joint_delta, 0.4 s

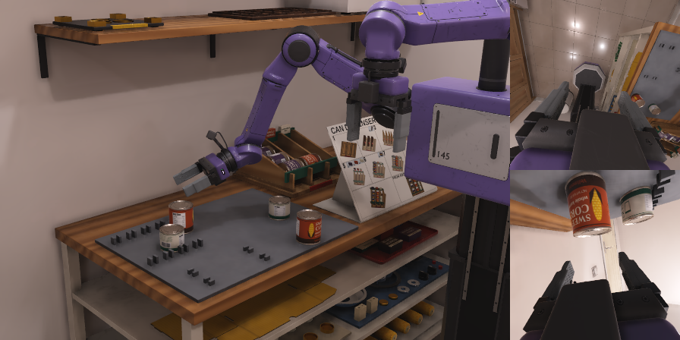R joints 138 36 -44 107 157 -65 38, 459 -651 1023, 85 -35 -39, 37 93 -2, 86. L joints 152 -8 38 68 21 -103 71, 489 -17 1288, 0 0 -100, 0 -100 0, 94. Torso joints 839. Base. Camera 1450 620 1599, -67 -67 -31, -71 70 1

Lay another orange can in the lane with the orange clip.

R507573543473497508434500 L500500500501499501499500 B500500500
